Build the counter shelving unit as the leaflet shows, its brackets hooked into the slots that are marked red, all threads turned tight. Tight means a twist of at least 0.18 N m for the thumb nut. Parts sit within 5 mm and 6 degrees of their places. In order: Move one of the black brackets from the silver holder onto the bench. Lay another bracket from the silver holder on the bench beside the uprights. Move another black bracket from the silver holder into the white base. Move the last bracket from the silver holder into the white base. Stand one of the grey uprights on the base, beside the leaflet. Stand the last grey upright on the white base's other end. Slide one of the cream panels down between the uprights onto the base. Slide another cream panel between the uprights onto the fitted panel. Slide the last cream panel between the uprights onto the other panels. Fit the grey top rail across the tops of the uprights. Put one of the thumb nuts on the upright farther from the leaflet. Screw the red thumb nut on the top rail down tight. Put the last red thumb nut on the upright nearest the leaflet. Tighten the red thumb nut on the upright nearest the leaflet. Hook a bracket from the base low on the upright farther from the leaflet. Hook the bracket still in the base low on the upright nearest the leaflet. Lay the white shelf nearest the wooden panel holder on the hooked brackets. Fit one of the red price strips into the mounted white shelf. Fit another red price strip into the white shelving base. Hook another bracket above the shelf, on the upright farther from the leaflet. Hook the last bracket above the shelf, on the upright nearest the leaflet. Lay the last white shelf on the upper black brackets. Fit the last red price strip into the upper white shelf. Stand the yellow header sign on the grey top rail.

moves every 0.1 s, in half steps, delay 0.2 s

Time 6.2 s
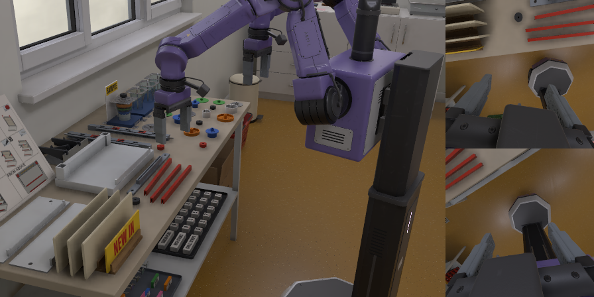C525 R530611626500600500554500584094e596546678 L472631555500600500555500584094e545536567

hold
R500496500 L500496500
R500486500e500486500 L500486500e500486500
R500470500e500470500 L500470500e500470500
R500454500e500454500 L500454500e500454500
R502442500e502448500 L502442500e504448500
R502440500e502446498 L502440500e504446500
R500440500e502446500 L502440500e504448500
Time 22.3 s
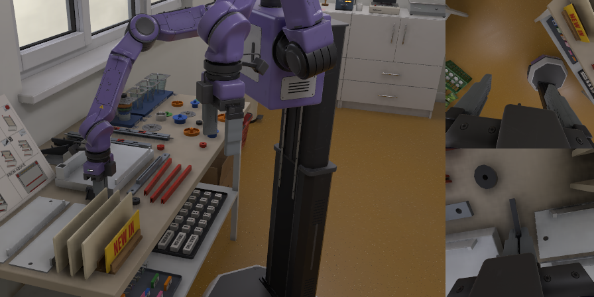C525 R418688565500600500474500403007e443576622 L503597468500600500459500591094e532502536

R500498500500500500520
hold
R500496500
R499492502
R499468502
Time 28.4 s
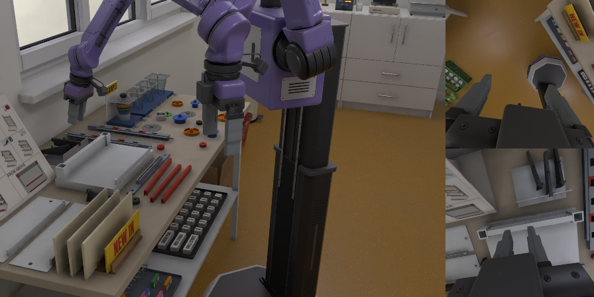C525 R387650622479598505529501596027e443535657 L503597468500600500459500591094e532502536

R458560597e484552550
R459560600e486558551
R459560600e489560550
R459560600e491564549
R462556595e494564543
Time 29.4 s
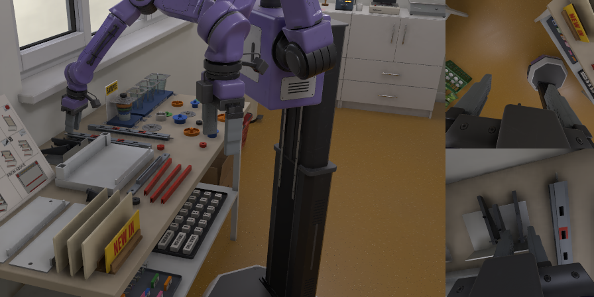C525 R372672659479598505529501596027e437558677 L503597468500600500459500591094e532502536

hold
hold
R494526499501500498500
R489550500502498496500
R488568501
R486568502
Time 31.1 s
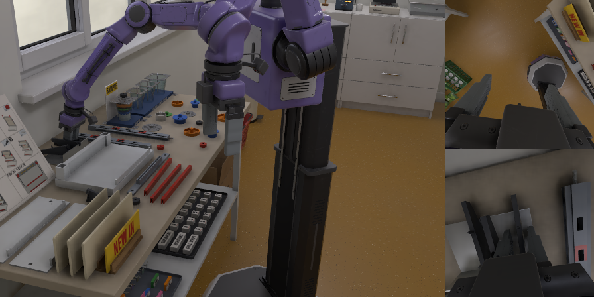C525 R368688659480598506528500596026e435573672 L503597468500600500459500591094e532502536

R500488500
R500468500
R500446500e504458520
R500430500
R511426505502484496500
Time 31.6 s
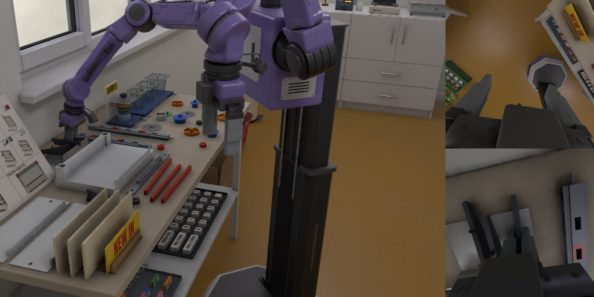C525 R368686659480598506528500596011e435571672 L503597468500600500459500591094e532502536

R529432513505456494500
R547442523508432488500
R556448527508418486500e539466583
R559450529508414486500e545476586
R560450527508412486500e548482583
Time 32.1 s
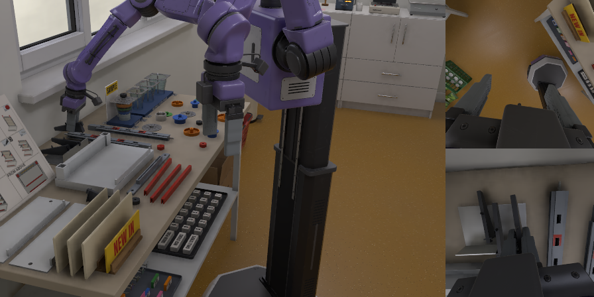C525 R372671661482598504508497600011e439559682 L503597468500600500459500591094e532502536

R559450529508412486500e549490577
R558448528509412484500e549496570
R560454527507412484500e551504567
R564460524507412485500e551510562
R566472519506412487500e554520561
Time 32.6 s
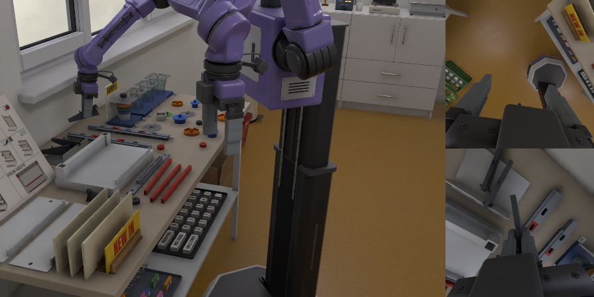C525 R385660667490599501445494583011e449555700 L503597468500600500459500591094e532502536

R569484513503412488500
R571498508499412487500
R572508506497412488500
R572518506496412489500
R569526507493412490500
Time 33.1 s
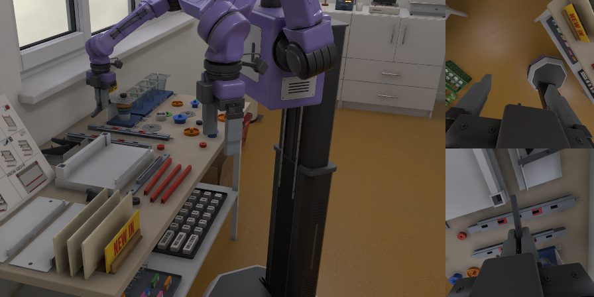C525 R399654670499600500405499531011e461560713 L503597468500600500459500591094e532502536

R568534509491414491500
R565542512489414491500e565598527
R563548515488414492500
R560550518488412492500
R560552518486412492500
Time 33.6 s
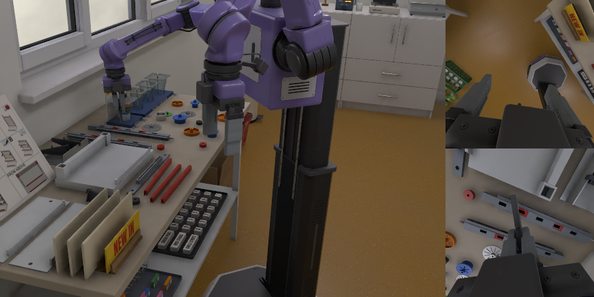C525 R414660672507600496406505466011e474580722 L503597468500600500459500591094e532502536

R560552518486414492500e545550503
R557554519485416493500
R552556517487420494500
R540562514491436496500e520530496
R525572507495464498500e507534490
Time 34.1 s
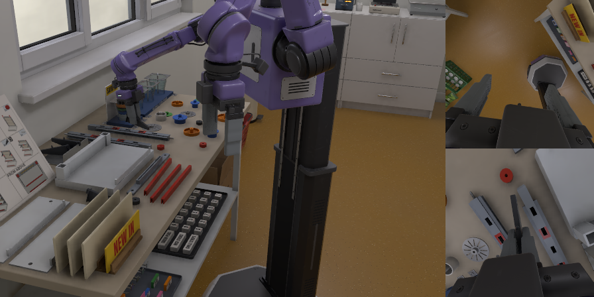C525 R427671676517598494447504415011e485592723 L503597468500600500459500591094e532502536

R512572503e504538486
R504560502
R500540500
R500520500500500500500
hold
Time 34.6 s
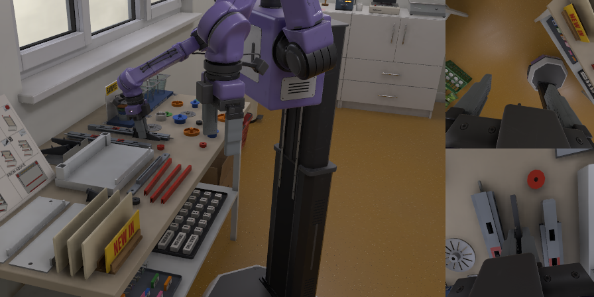C525 R433686678520598495473500404011e487599721 L503597468500600500459500591094e532502536

hold
hold
Re494488504
Re477466507
Re461444509
Re453434507
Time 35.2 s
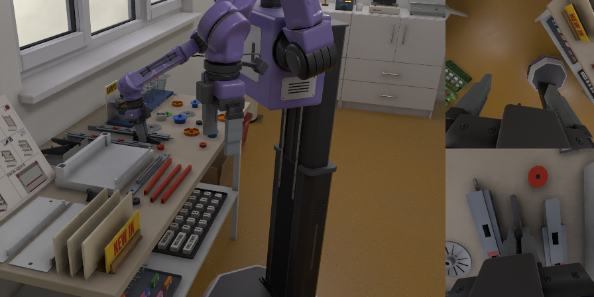C525 R433688678520598495473500404011e487600721 L503597468500600500459500591094e532502536

Re454436504
R499500502499500502516e461444500
R499498502e472460498
Re486480498
R500496500
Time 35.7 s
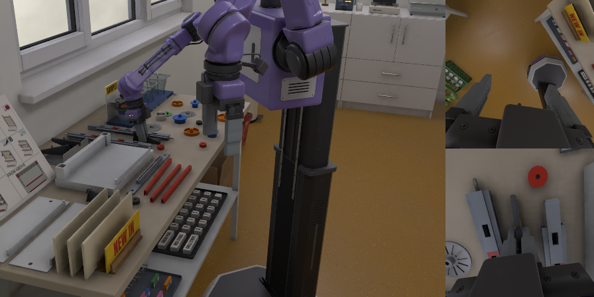C525 R433689678520598495473500404018e478588722 L503597468500600500459500591094e532503536

R500494500
R497474503
R488448503
R481424503e436360471
R479414502500502500500e438352457
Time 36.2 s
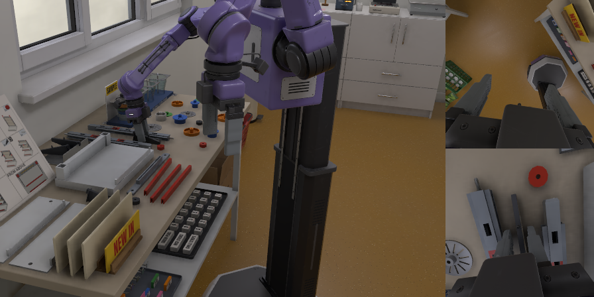C525 R433687678520598494473500404027e475583722 L503597468500600500459500591094e532502536

R471428496504524502500e452382454
R462450487507552503500
R455470478510574507500
R450480475512584508500
R448482474512586508500
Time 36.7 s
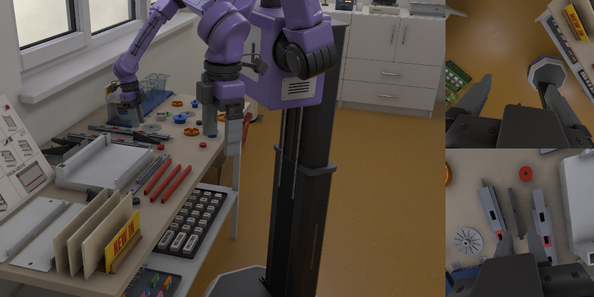C525 R427672678518598494462502408027e463556714 L503597468500600500459500591094e532502536

R449482473511586509500e468470459
R449482473511584509500
R449482473511584509500
R448484474511586509500
R447486476511586509500
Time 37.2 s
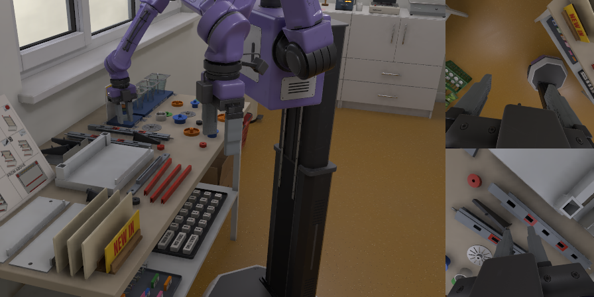C525 R416668672508600495414505449027e456549705 L503597468500600500459500591094e532502536

R433488470508586510500
R415490460504586511500
R398496454501586512500
R392500452499586513500e458520422
R400504455498584514500e463526426
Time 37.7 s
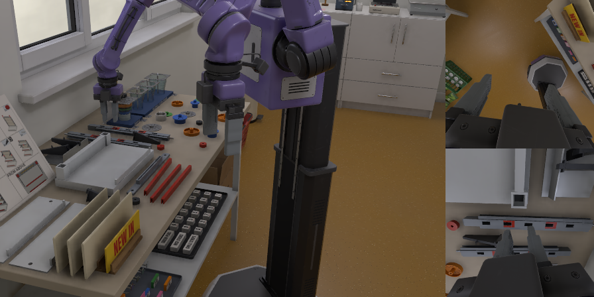C525 R403665666500600500401500513027e447542689 L503597468500600500459500591094e532502536

R411504458495584515500
R428502465493584515500
R444500473491584516500
R455502478488584517500
R460502482488584517500
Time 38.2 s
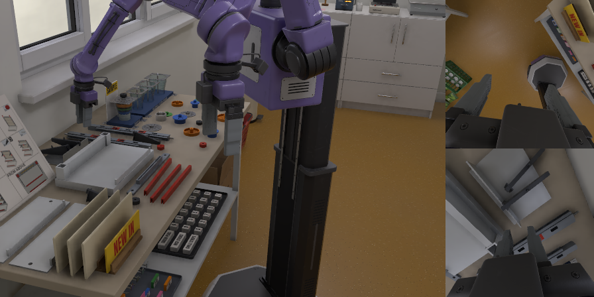C525 R382666657491600502429492570027e439547672 L503597468500600500459500591094e532502536

R460502482488584517500
R460500482489584515500
R461502480488584517500
R463500481488584517500
R473502486491562511500
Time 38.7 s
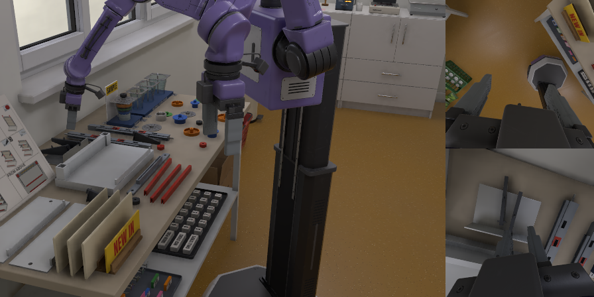C525 R373667652481598503487494599027e437548660 L503597468500600500459500591094e532502536

R484498493495534506500
hold
hold
hold
R498526504500498500494
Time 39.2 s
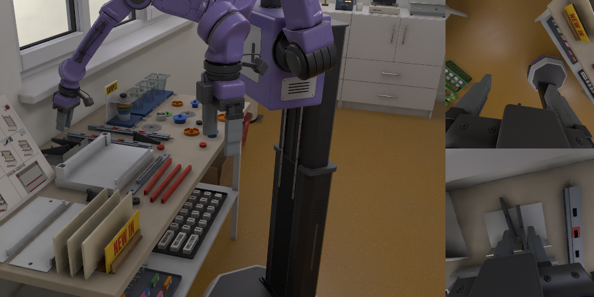C525 R367667649475597507528500596027e436551650 L503597468500600500459500591094e532502536

R493552506500496500500
R490572507
R489570506
R489558504
R492542503
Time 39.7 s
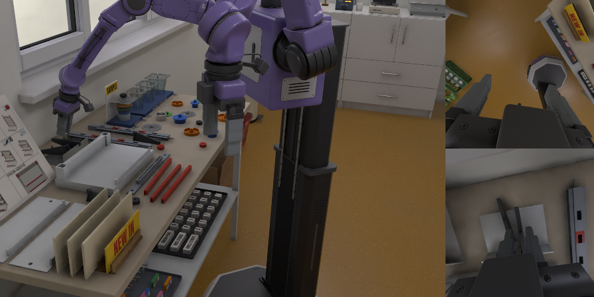C525 R366674650475597507526500596021e435557651 L503597468500600500459500591094e532502536

R496524500
hold
hold
hold
R500500500500500500479
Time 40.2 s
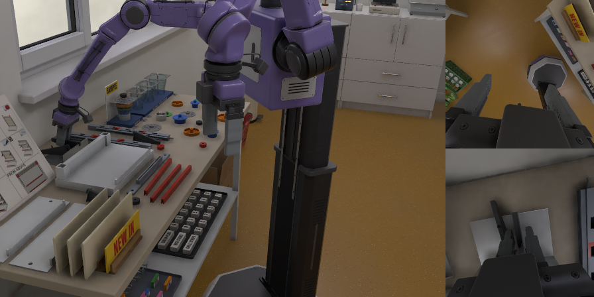C525 R365683651475597507526500597021e434566651 L503597468500600500459500591094e532502536

hold
hold
hold
R500496500
R500480500
R500458500
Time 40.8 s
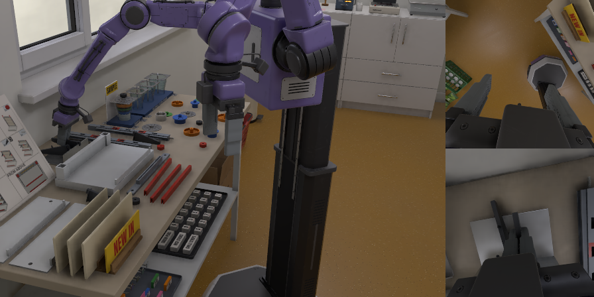C525 R365683651475597507526500597007e434566651 L503597468500600500459500591094e532502536

R500436500
R504424495503496499500
R523422469507472494500
R544428436510444487500
R562440412515422482500e521430492
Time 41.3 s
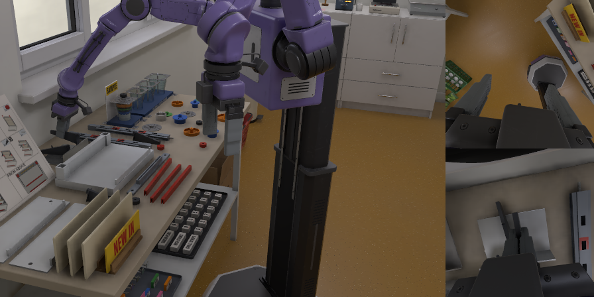C525 R365673651475597507525500597007e435558651 L503597468500600500459500591094e532502536

R574454399513416480500
R586474392513414482500
R595492387508412482500
R601504383508412482500
R604512382506412483500
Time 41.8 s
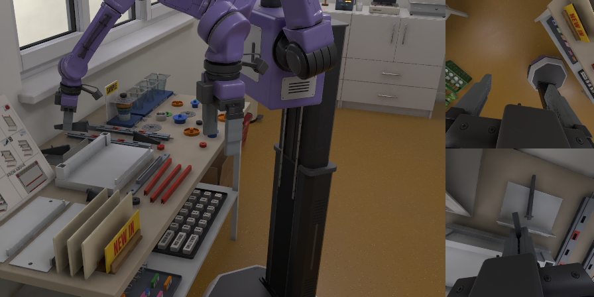C525 R377661633483598504474491596007e439543649 L503597468500600500459500591094e532502536

R605516383506412483500
R603524388506414483500
R594542402503418484500
R582562421502426486500
R554576448500450491500
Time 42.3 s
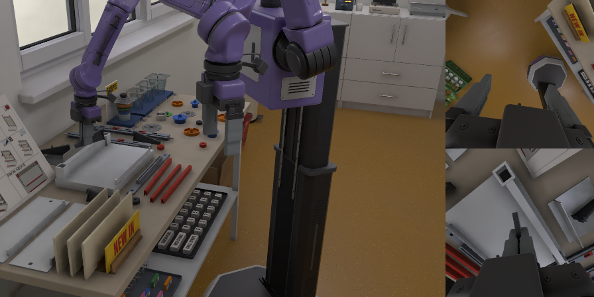C525 R400663608494600501419494558007e441542641 L503597468500600500459500591094e532502536

R528580473498474495500
R510570492
R503554499
R500530500
hold
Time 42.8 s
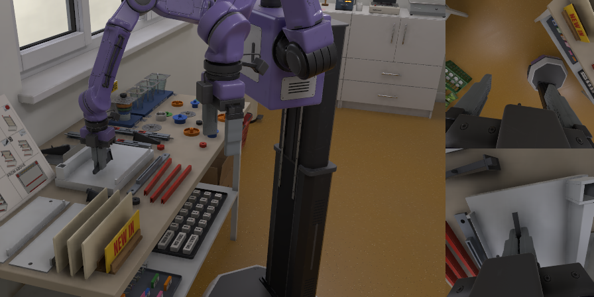C525 R411679597501600501404501526007e439554634 L503597468500600500459500591094e532502536

hold
hold
hold
R501502503502500501520
R501500503
R500498500
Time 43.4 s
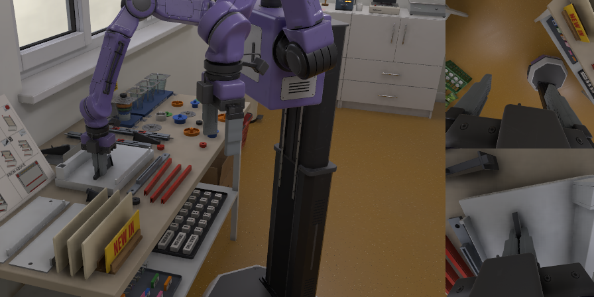C525 R411682596500600500404500526007e439557633 L503597468500600500459500591094e532502536

R500490500e499494506
R500468500e500478515
R500442500e504456521
R498418499e510438522
R496414505500504500500
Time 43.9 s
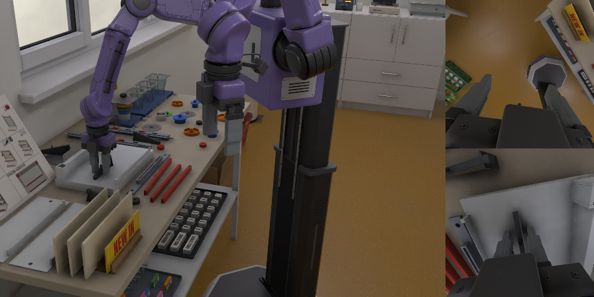C525 R411681597500600501404500526027e439556634 L503597468500600500459500591094e532502536

R474436528499526502500
R449466556499552506500
R428488577499570508500
R418494584498576510500
R412496588497576512500
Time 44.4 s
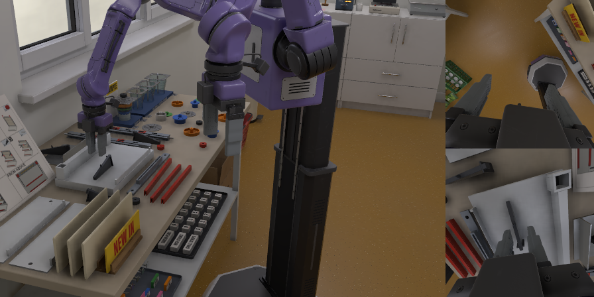C525 R407666601498600501408498539027e441544639 L503597468500600500459500591094e532502536

R409496591494576513500
R405500593494576513500
R405506595494576513500
R405516593492576512500
R407522590490576513500
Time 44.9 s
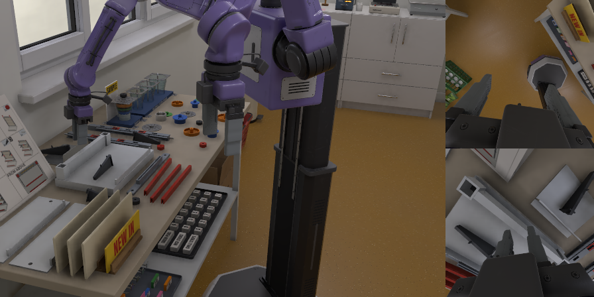C525 R388665620491600501445494583027e439545645 L503597468500600500459500591094e532502536

R411530590490576513500
R417530583490570513500
R442522560491550509500
hold
R492504507
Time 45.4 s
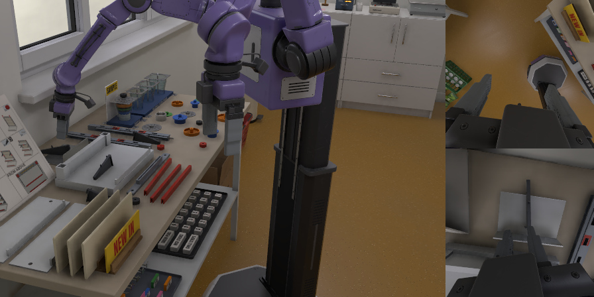C525 R368670640483599502500498600027e435556651 L503597468500600500459500591094e532502536

R500500500
hold
hold
hold
R497528501501500503500
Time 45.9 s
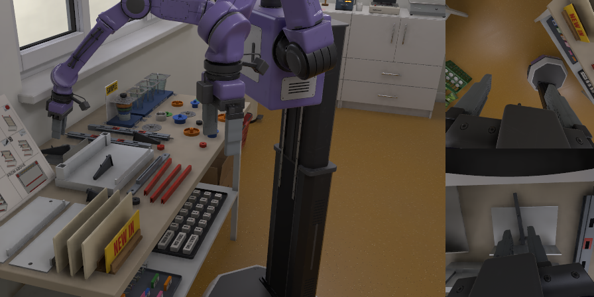C525 R364672643481598502511500599027e434559653 L503597468500600500459500591094e532502536

R493554501502500505500
R493574501
R491572500
R491562500
R493546501
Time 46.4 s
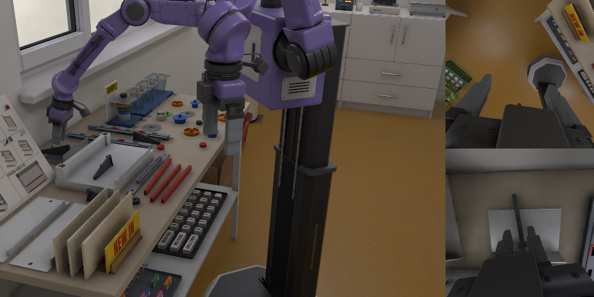C525 R363679644479598503511499599027e434566651 L503597468500600500459500591094e532502536

R496526500
hold
hold
hold
R500500500
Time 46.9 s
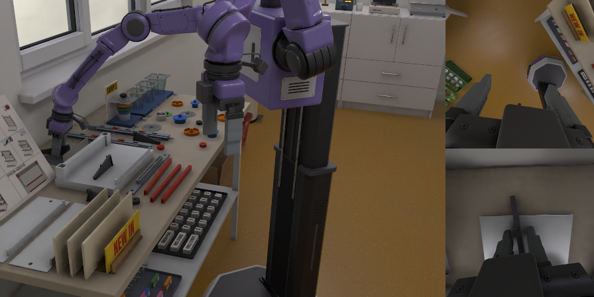C525 R362688644479598503511499599027e434576651 L503597468500600500459500591094e532502536

R500500500500500500473
hold
hold
hold
R500496500
R500480500
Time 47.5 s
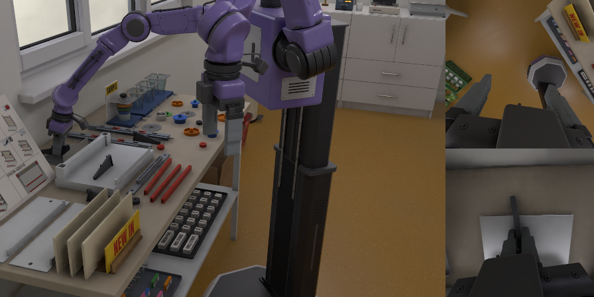C525 R362688644479598503511499599011e434576651 L503597468500600500459500591094e532502536

R500458500
R500436500
R506424501500496500500
R532422497502472496500
R562426493502446495500e513396550
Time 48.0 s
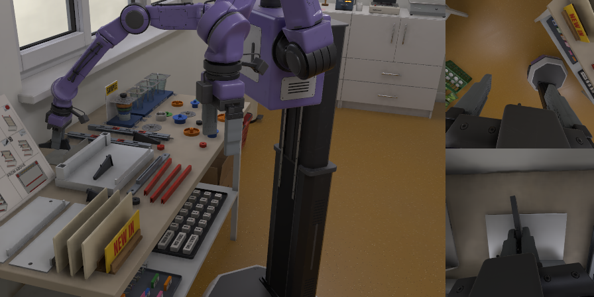C525 R362681644478598503511500599011e434570651 L503597468500600500459500591094e532502536

R585432488501426492500e520396562
R598438483501420492500e526406564
R610448479501418494500e531416558
R621460475500418496500
R630472473499416497500
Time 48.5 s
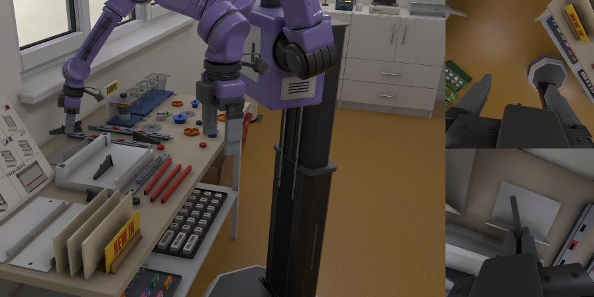C525 R377665642482598495468499595011e437549660 L503597468500600500459500591094e532502536

R638484472497416497500
R639506475496416498500
R634528479496420500500
R617554485495428502500
R597570489495440502500
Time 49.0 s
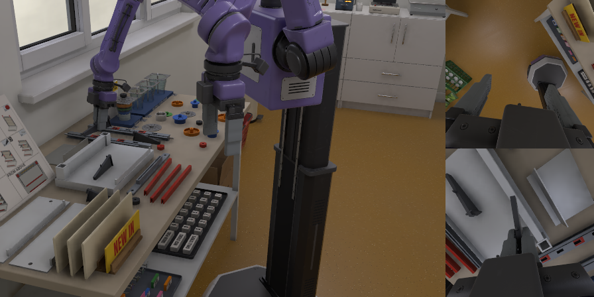C525 R405661636489598484418500558011e444535670 L503597468500600500459500591094e532502536

R562578493497460503500
R531576494
R510564498
R503548499
R502528501
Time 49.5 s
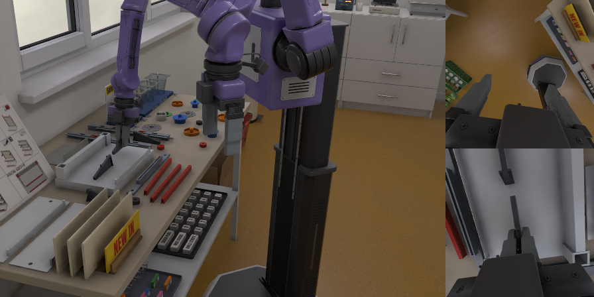C525 R421677634494598479404500527011e440541667 L503597468500600500459500591094e532502536

hold
hold
hold
R500498500500500500540
R497496501500500500540
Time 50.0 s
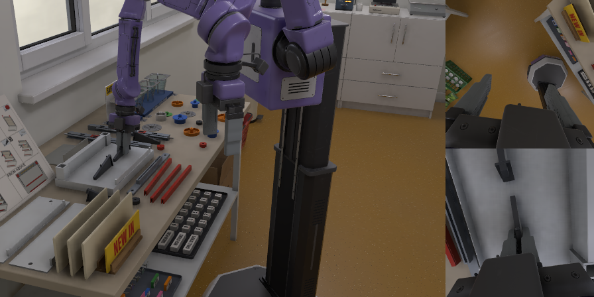C525 R421681634494598479404500527011e438547663 L503597468500600500459500591094e532502536

R499496502500500500525
R499492502
R504470506
R505442513
R507420519
